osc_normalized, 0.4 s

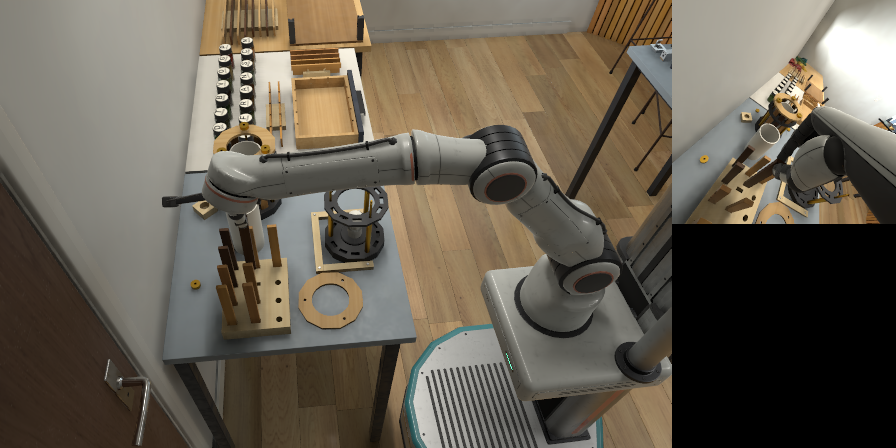R 730 -180 1118, 1 -5 -100, -1 -100 5, 0, tips 21 55 176, 23 80 178, 9 63 90, -14 59 80, -31 59 72. Base. Camera 618 544 1950, -8 -63 -77, -99 12 0

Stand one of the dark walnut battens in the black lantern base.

[-0.174, -0.137, 0.508, -0.001, 0.004, 0.071, 1.00, 0.000, 0.000, 0.000, 0.000, 0.000, 0.000, 0.000, 0.007, -0.006, -0.006, 0.009, -0.003, 0.000, 0.000, 0.000, 0.000, 0.000, 0.000]
